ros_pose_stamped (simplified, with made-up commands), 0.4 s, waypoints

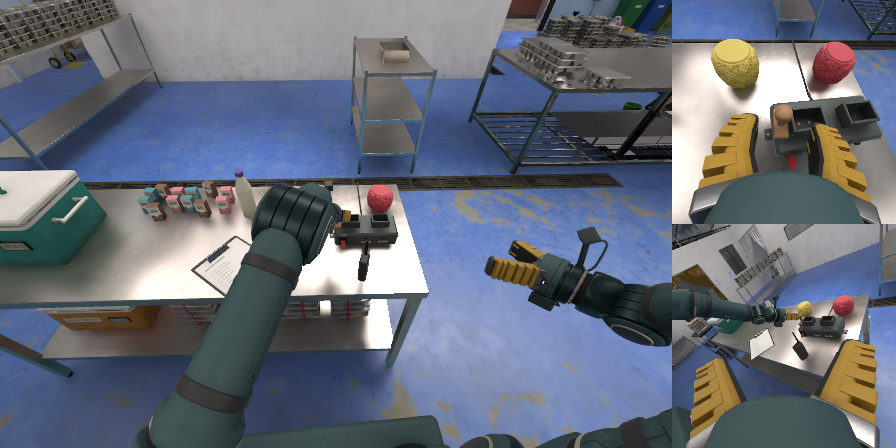R 394 -349 357, 78 59 -21, 52 -79 -32, 87. L 759 -63 148, 72 -25 -64, -32 -95 0, 52. Camera 91 -7 774, 70 -6 -71, -9 -100 0
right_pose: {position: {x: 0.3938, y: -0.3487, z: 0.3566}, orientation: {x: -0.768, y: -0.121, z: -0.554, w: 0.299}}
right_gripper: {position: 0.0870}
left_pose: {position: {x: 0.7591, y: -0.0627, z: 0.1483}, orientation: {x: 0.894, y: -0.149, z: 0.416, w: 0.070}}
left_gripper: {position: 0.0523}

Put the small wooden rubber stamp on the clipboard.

left_pose: {position: {x: 0.7865, y: -0.0710, z: 0.1243}, orientation: {x: 0.896, y: -0.147, z: 0.413, w: 0.072}}
left_gripper: {position: 0.0510}
